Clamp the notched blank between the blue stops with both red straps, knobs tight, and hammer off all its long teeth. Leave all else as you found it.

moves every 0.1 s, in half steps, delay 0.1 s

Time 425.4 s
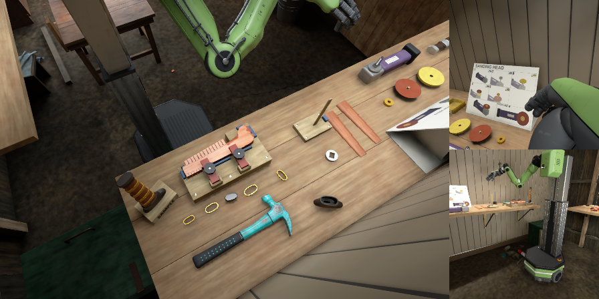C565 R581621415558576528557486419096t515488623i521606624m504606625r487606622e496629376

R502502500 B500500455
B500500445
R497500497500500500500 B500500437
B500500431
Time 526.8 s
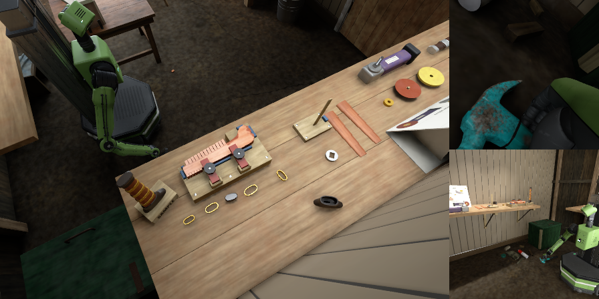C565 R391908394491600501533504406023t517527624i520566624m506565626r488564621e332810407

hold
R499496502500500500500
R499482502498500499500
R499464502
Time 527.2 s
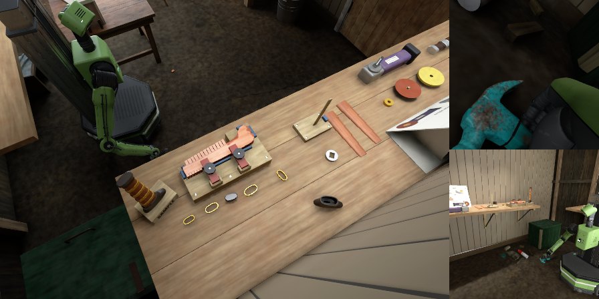C565 R391908394491600501533504406023t518528624i521567624m506565626r488564621e332810407

R501448502495498497500
R499446502495498495500t499541480r500496499
R500446500495498495500
R498460501
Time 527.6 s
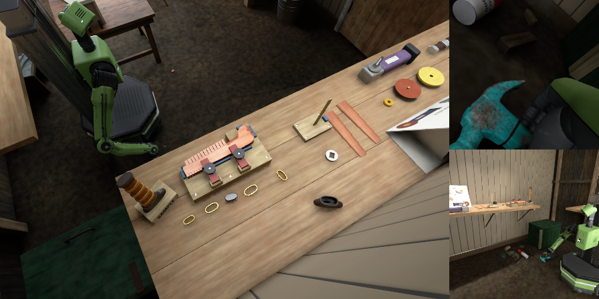C565 R391899394493600498534500406023t519527624i521566624m506564626r488562620e331804402

R499480502
R499494502500500500500
hold
Rt498541480
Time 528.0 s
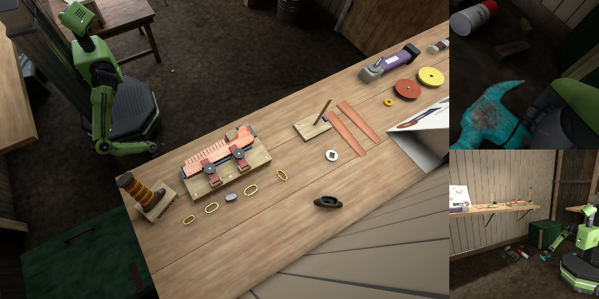C565 R391894394494600496534498406023t519527624i521566624m506564626r488562620e331800398

hold
hold
R501500502
hold
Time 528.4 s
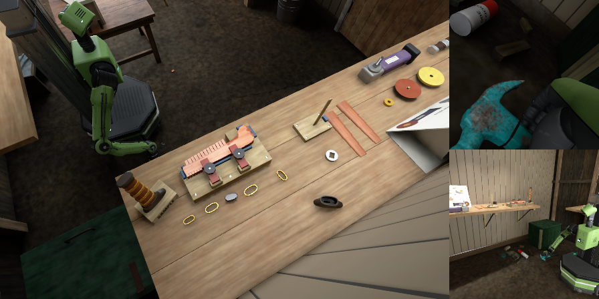C565 R391894394494600496534498406023t518527624i521566624m506564626r488563621e331800399

hold
hold
R516488514
R535480530499498498500t497541481
R552470544501496498500
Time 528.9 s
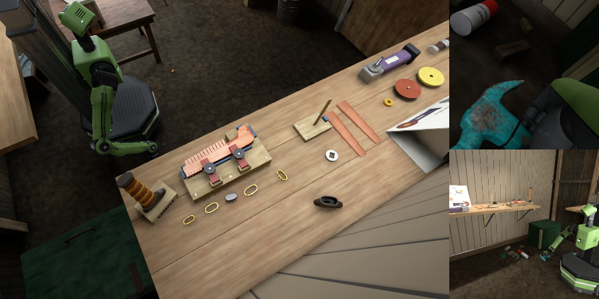C565 R393893396495600496535498406023t518527624i521566624m506564626r488563621e333801400

R557464548501494496500
R560458552501494496500
R558456550501496496500
R556452551501496498500
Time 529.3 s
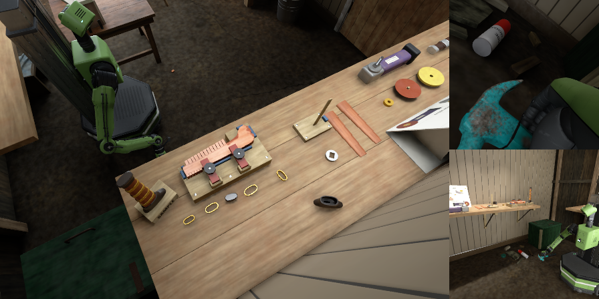C565 R405886406497600495538497408023t516526624i521565624m506564626r488563621e338806402

R555450549501494498500
R553446549501494498500
R549444549501494498500
R547440547501494496500
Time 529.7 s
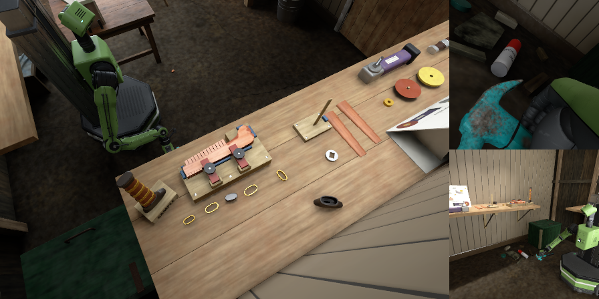C565 R417876415500600495541496409023t516526624i521565624m506564626r488564621e344810406

R544438546
R536444540501496498500
R526454532501496498500
R514472519
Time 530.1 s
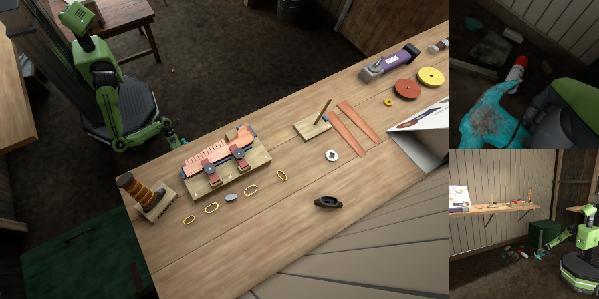C565 R424866423502600495544495410023t516526624i521565624m506564626r488564621e350812409

hold
hold
hold
R501496502
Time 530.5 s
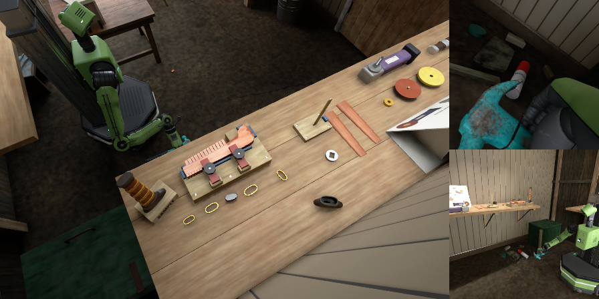C565 R426863425502600495544495411023t515526624i521565624m506564626r488564621e351813409

R501490502e500494500
R501482502e501488502
R501476502e500480500
R501472502e500474500
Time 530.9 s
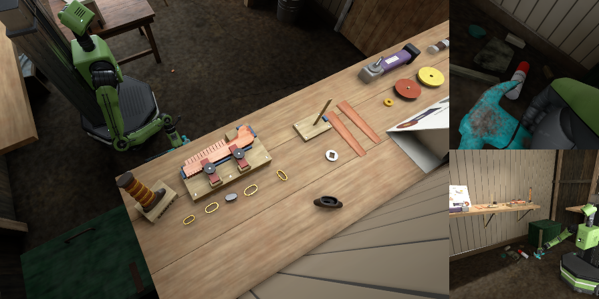C565 R426861425502600496544495411023t515526624i521565624m506564626r488564621e351810409

R501464502e500468500
R501458502e500462500
R501452502e500456500
R498446501e501452498
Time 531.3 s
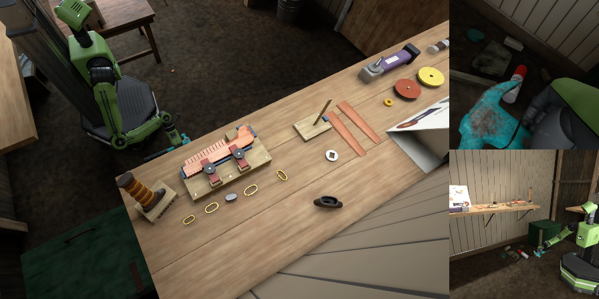C565 R426853425502600496545495411023t515526624i521565624m506564626r488564621e351802410

R498440501t500542480i500484495m499479490r501495499e503450497
R501438502e503452497
R501442502e504454499
R500450500e502454499
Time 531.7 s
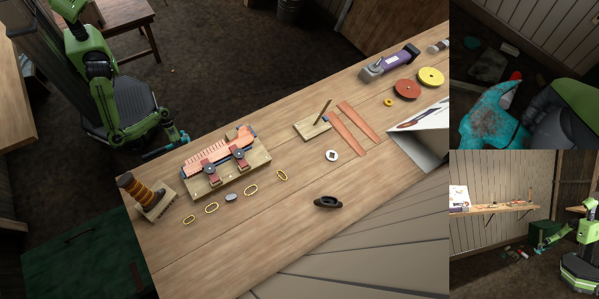C565 R426843425503600495544494411023t515526624i522565624m506564626r488564621e352794409

R500450500e500454500
R500450500e500454500
R499446502e502454499
R499448502e500454500
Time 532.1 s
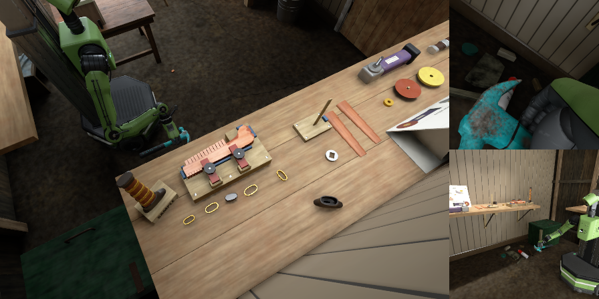C565 R426833425503600495544494411023t515526624i522565624m506564626r488564621e352784409

R501448502e502454499
R500450500e502454499
R500452500e500454500
R498450501e500454500
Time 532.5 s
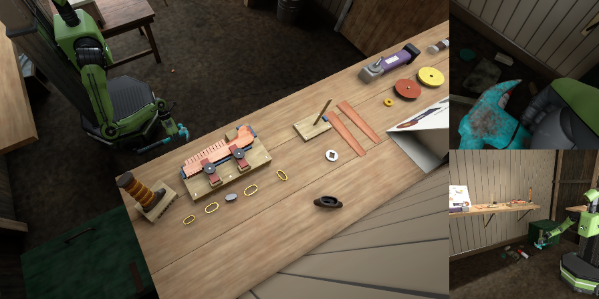C565 R426822425503600495544494411023t515526624i522565624m506564626r488564621e352772409

R499448502e500454500
R501446502e502454499
R501446502e502454499
R501450502e500454500
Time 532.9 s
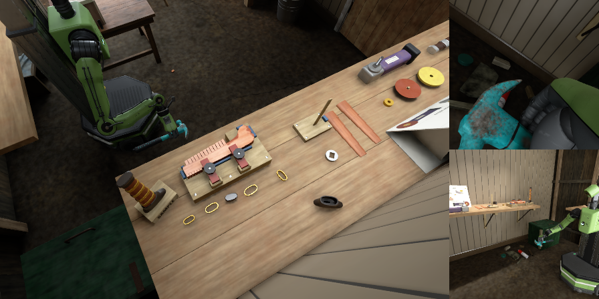C565 R426812425503600495544494411023t515526624i522565624m506564626r488564621e352762409

R501450502e500454500
R500450500e500454500
R498448501e502454499
R499448502e500454500
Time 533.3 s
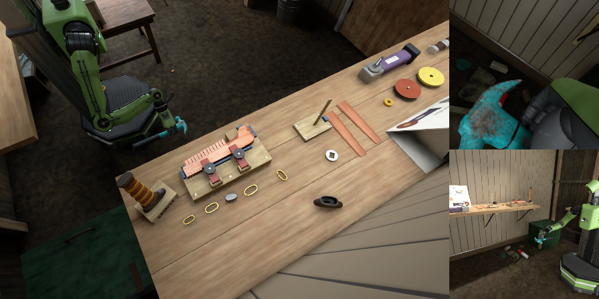C565 R427802425503600495544494411023t515526624i522565624m506564626r488564621e352752409

R499450502e500454500
R501450502t501542480i499485494m498479489r500494498e500454500
R500448500e502454499
R501448502e502454499
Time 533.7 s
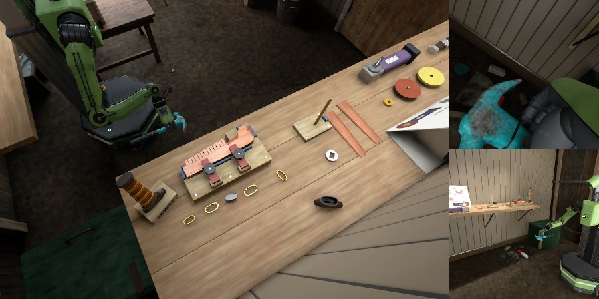C565 R426792425503600495544494411023t515526624i522565624m502564625r488563621e352742409

R501448502i499484494m504483492e502454499
R499450502i499483494m505485493e500454500
R499448502e502454499
R499448502m502482492r501496499e502454499
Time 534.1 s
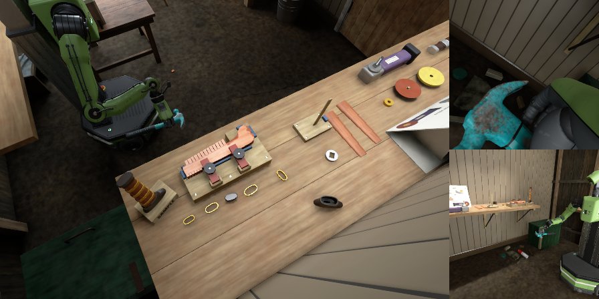C565 R426782425503600495544494411023t515527624i521566624m503564625r488563621e352732409

R501448502e502454499
R500448500e502454499
R500448500e502454499
R499452502e500454500
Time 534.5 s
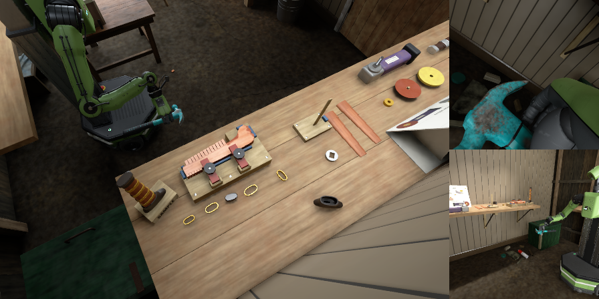C565 R427772425503600495544494411023t515527624i521566624m502563625r488562621e352722409

R499458502e499456502
R499466502e499464502
R501474502e500474500
R499480502e500486500
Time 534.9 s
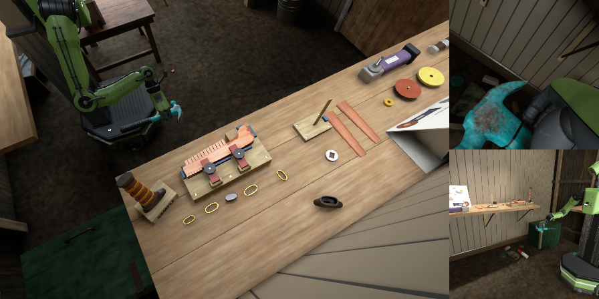C565 R426764425502600496544495411023t515527624i521566624m502563625r488562621e351714409

R499486502
hold
hold
hold
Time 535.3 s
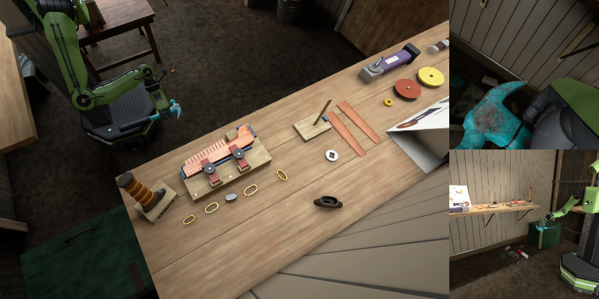C565 R426763425502600495544495411023t515527624i521566624m502563625r488562621e351713409

R501494504
R501490504
R499484504e501488502
R499476502e500478500
R499470502e500472500
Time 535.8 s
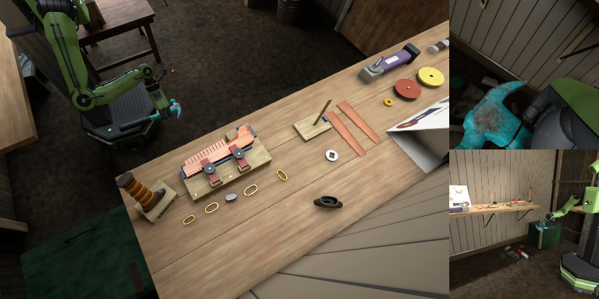C565 R426761425502600496545495411023t515527624i521566624m502563625r488562621e351710409

R499466502e500470500
R501460502e500464500
R501452502e502458499
R499446502t500541480m503481491r500496499e502454499
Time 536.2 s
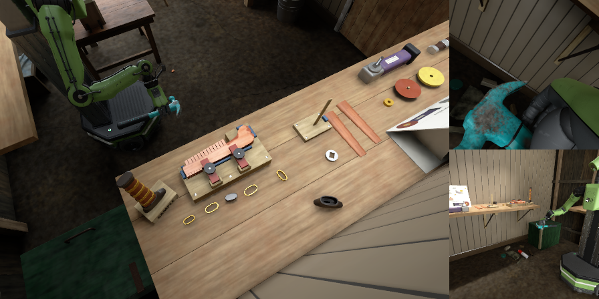C565 R427754425502600496545495411023t515527624i521566624m502563625r488562621e351703409

R499440502e503452497
R499438502e503452497
R501442502e502452499
R500448500e502454499
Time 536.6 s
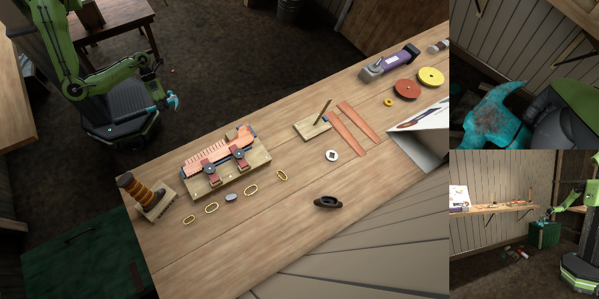C565 R426742425503600495544494411023t515527624i521566624m502563625r488563621e352692409

R498448501e502454499
R499448502e500454500
R499450502e500454500
R499450502e500454500
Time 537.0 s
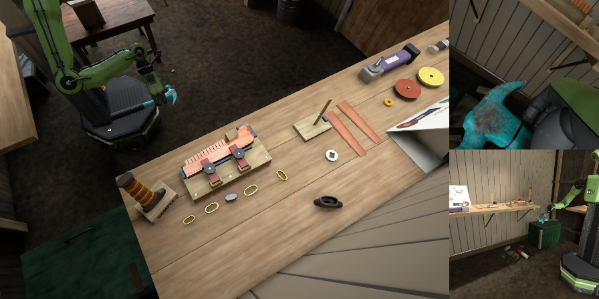C565 R426732425503600495544494411023t515527624i521566624m502563625r488563621e352682409

R498450501e500454500
R501448502e502454499
R501448502e502454499
R499448502e502454499
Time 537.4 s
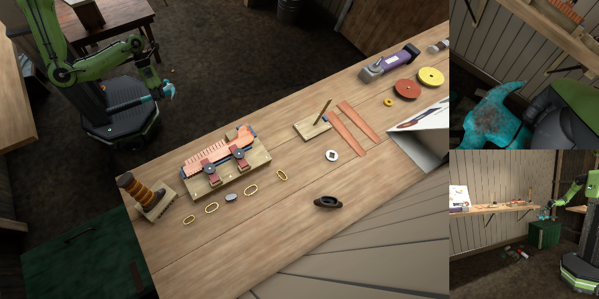C565 R427722425503600495544494411023t515527624i521566624m502563625r488563621e352672409

R499448502e500454500
R499446502e502454499
R499450502e500454500
R498450501e500454500
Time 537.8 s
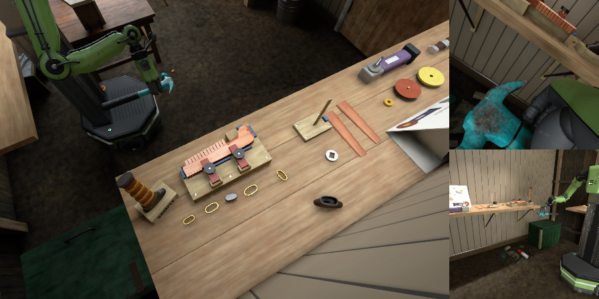C565 R426712425503600495544494411023t515527624i521566624m502563625r488563621e352662409

R498450501e502454499
R501446502e502454499
R501446502e502454499
R499448502e502454499
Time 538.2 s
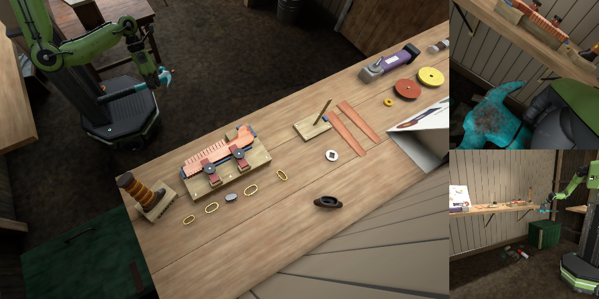C565 R426702425503600495544494411023t515527624i521566624m502563625r488563621e352652409

R499450502e500454500
R499450502e500454500
R499450502e500454500
R499448502e502454499
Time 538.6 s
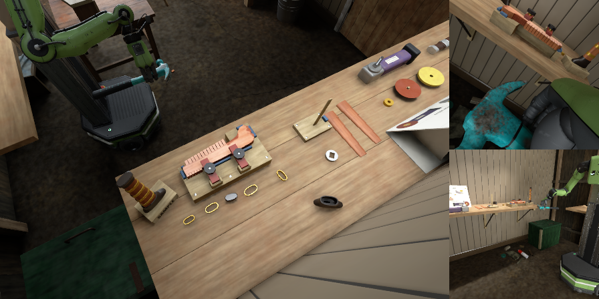C565 R426694425503600495544494411023t515527624i521566624m502563625r488563621e352645409

R499448502e502454499
R501448502e502454499
R501448502e502454499
R499448502e502454499
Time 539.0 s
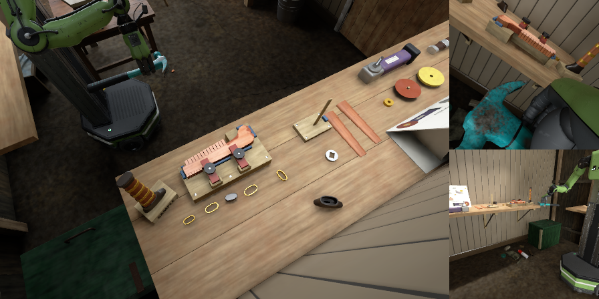C565 R427682425503600495544494411023t515527624i521566624m502563625r488563621e352632409

R499450502t500541481m503480491e500454500
R499450502e500454500
R498450501e500454500
R499452502e500454500
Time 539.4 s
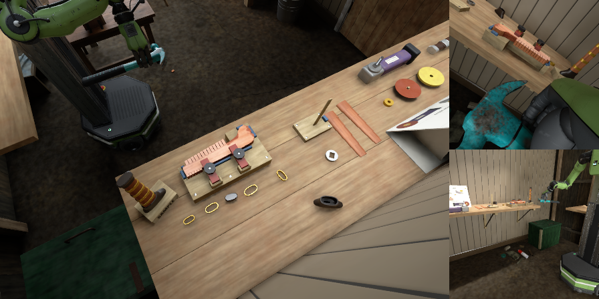C565 R427674425503600495544494411023t515527624i521566624m503564625r488563621e352625409

R499456502e499456502
R499464502e499462502
R499470502e500472500
R499478504e501484502
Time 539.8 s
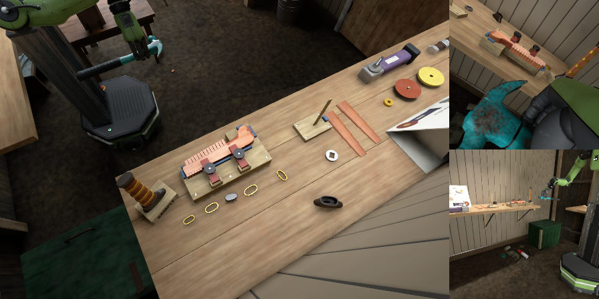C565 R426665425502600496544495411023t515527624i521566624m503564625r488563621e351615409

R499484504e501492502
hold
hold
hold
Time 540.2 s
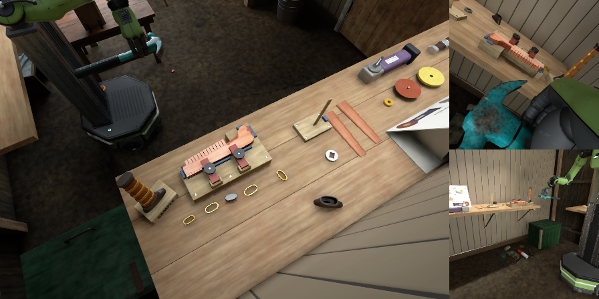C565 R426663425502600496544495411023t515527624i521566624m503564625r488563621e351613409

B500500498
B500500491
B500500480
B500500468
R498496501 B500500458
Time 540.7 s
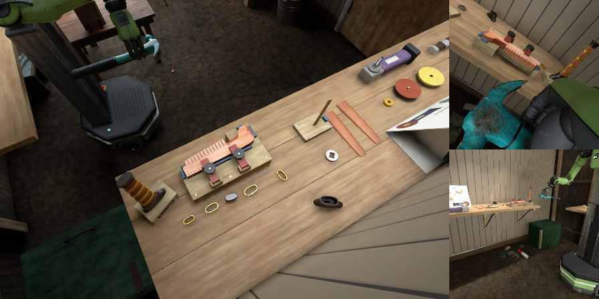C565 R424663421502600495541495409023t515527624i521566624m503564625r488563621e349613409

B500500448
R496496501 B500500440
B500500433
B500500427
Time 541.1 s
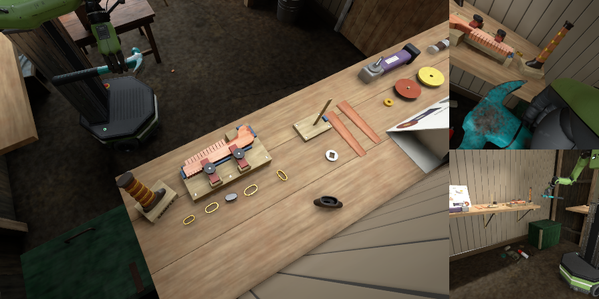C565 R407663402501600495524495403023t515527624i521566624m503564625r488563621e330612403

B500500422
B500500419
B500500417
B500500417
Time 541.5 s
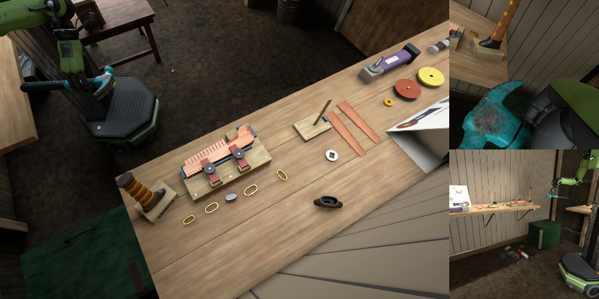C565 R382663383500600495501495400023t515527624i521566624m503564625r488563621e307612402

B500500419
B500500421
B500500425
B500500431
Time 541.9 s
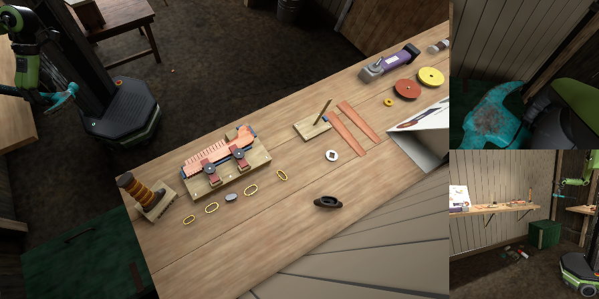C565 R356663371499600495481495402023t515527624i521566624m503564625r488563621e290612404

B500500439
B500500447
B500500456
B500500466
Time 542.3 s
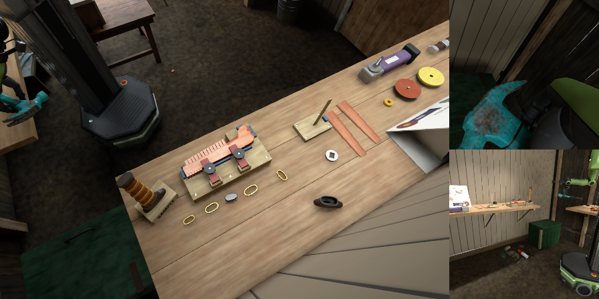C565 R333663366498600495464495407023t514527624i521566624m503564625r488563621e272612410

B500500476
R504496502 B500500487
R505496502 B502500497
B507500505
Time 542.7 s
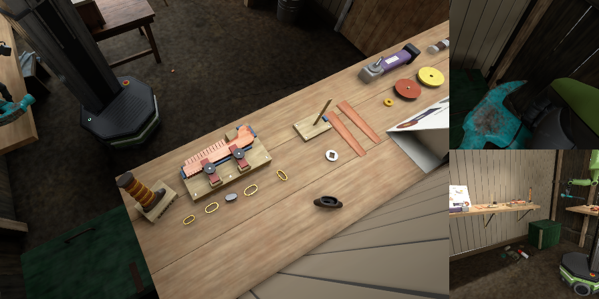C565 R325663364498600495458495409023t514527624i521566624m503564625r488563621e266613413

B516500511
B525500516
B533501521
B540501527
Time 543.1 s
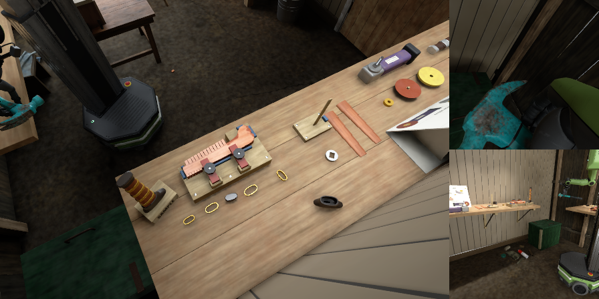C565 R339663361499600495462495408023t514527624i521566624m503564625r488563621e278613407

R506496501 B547501530
B554502533
B559502537
B564502540
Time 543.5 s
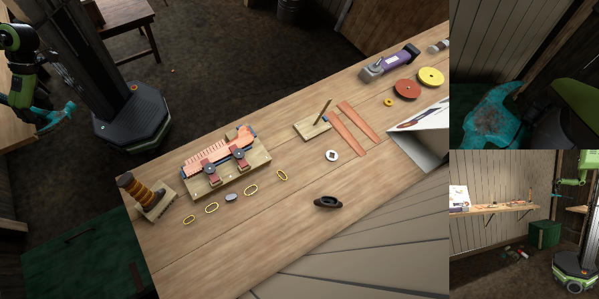C565 R372663354499600495472495404023t514527624i521566624m503564625r488563621e306613393

B568503541
B571503545
R504496505 B573503544
B574503544
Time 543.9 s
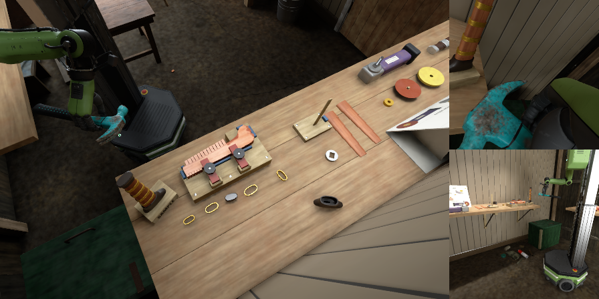C565 R411663349499600495482495402023t514527624i521566624m503564625r488563621e336613383

B573503546
B572503545
B570503543
B568503541
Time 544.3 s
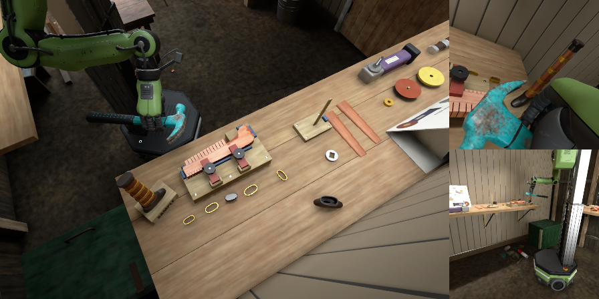C565 R463663350500600495497495400023t514527624i521566624m503564625r488563621e389613372

Rt501541481m502479490r500495498 B563503539
B558502536
B552502531
Rm498482491 B546502528
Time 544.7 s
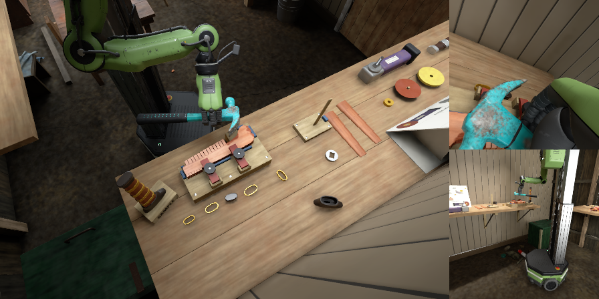C565 R501663356500600495508495400023t514527624i521565624m508563626r487563621e425613369

B539501524
B531501518
R494496502 B523501513
B514501509
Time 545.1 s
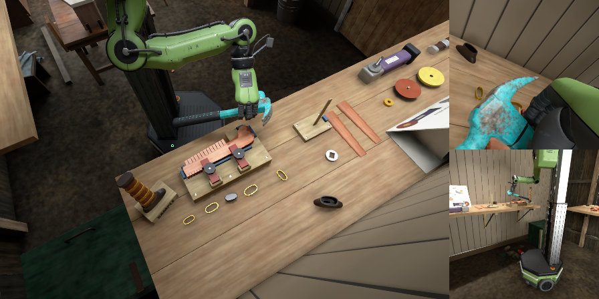C565 R521663361501600495514495401019t514529624i521564623m507563625r487563621e444613369

hold
Rt503538482m498482491
hold
hold
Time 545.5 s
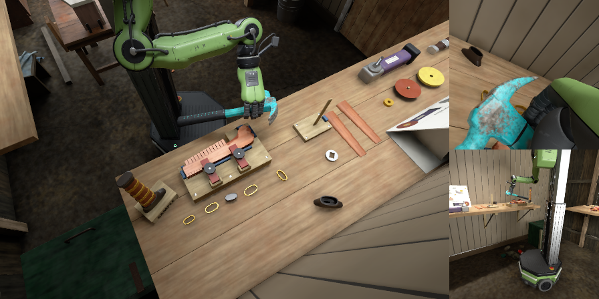C565 R522663361501600495514495401019t515529624i521564623m507562625r487563621e446613369

hold
hold
hold
hold
